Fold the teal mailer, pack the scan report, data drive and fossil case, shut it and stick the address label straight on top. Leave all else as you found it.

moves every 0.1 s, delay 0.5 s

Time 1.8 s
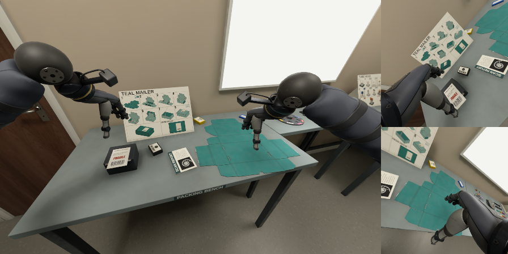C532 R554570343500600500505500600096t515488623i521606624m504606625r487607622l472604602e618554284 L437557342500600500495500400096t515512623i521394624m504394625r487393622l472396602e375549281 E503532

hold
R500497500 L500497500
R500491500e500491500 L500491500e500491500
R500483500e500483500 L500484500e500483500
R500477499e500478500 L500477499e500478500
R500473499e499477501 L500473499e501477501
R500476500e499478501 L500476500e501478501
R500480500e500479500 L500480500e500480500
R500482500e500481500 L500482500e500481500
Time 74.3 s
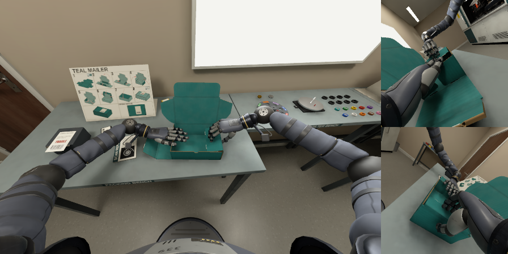C547 R531624339469595500405469498044t515516625i521574625m504577625r488574622l473579610e618581282 L475639341549587491413549502027t551395574i527356597m504350606r482356598l460375582e391597283 E500548

R503511501499500497500t500503500
R504512501499500497500
R504513501499500497500m500498499 Lt500500501
R505514501m500498500
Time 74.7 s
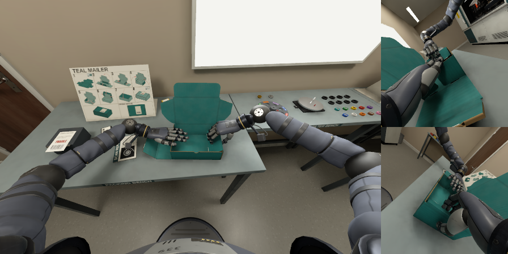C547 R532627339478598500402478498037t515521624i521573624m504574625r488570622l473572610e617580284 L475639341549587492413549502028t551395574i527356597m504350606r482356598l461377585e391597283 E500548

R505515501499500497500 Lm500501500l500502502
R506516501i500497500 Lt499500500m500497496l500501501
R507516501r500499500 Lm500496495
R507517501498501497500
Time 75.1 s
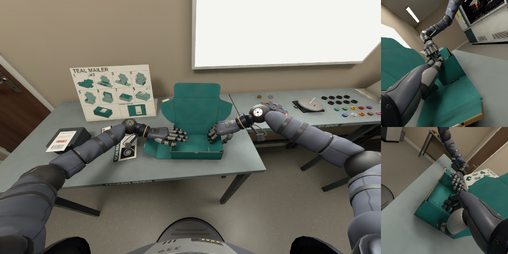C547 R532628340480598501402480498036t515522624i521573624m504574625r488570622l473571610e617580285 L475639341549587492413549502028t552396574i527356597m504350606r482356598l460378587e391597283 E500548

R507518501 Lt499500501l500501501
R508518501 Ll500501500
Rr500498500
R508519501r500498500 Ll500501501
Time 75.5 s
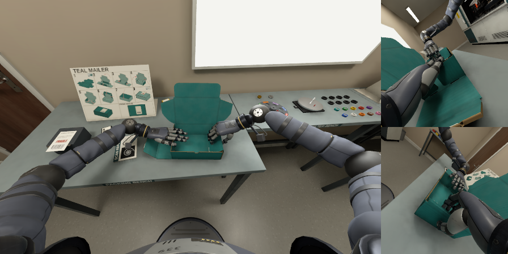C547 R533628340480598501402480497036t516523624i521573624m504575625r488571622l473571610e617580285 L475639341549587492413549502026t552395574i527356597m504351608r482356598l460378586e392597284 E500548

Lt500501501l500499500
R508520501r500498500
R509521501496500498500r500498500 Ll500501501
R509523501492498502500
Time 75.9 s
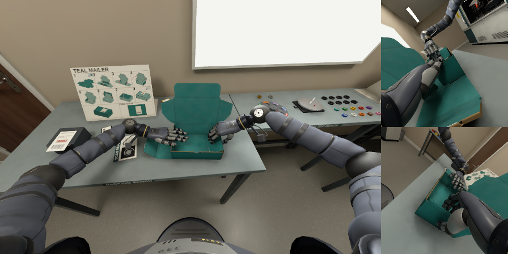C547 R533628340480598501402480498037t515524624i521575624m504576625r488572622l473571610e618580284 L475639341549587492413549502027t551395574i527356597m504350606r482356598l460378586e392597284 E500548

R509525500489497504500r500498500 Ll500502502
R509526499487497504500r500499500 Ll501502503
R508526497489498503500 Ll501501502
R507525497493499499500i500493500r500499500
